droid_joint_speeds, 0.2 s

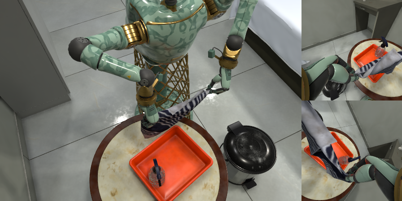R joints 144 55 38 124 -88 -70 47, 344 -245 812, -34 -26 -91, 92 9 -37, 0, tips 12 35 105, 18 44 106, 3 40 106. L joints 153 9 25 128 -34 -7 66, 334 28 818, -31 -48 -82, -92 -6 38, 0, tips 15 -35 105, 17 -45 106, 4 -37 105. Torso joints 526. Camera 768 -386 1607, -52 20 -83, 42 91 -4

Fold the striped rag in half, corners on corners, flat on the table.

[-0.76, 0.41, 1.00, 0.00, -0.28, -0.62, 0.00, 0.99, 0.000, 0.000, 0.000, 0.000, 0.000, 0.000, 0.000, 0.000, 0.000, 0.00, 0.00, 0.00, 0.00, 0.00, 0.00, 0.00, 1.00, 0.000, 0.000, 0.000, 0.000, 0.000, 0.000, 0.000, 0.000, 0.000, -0.001]
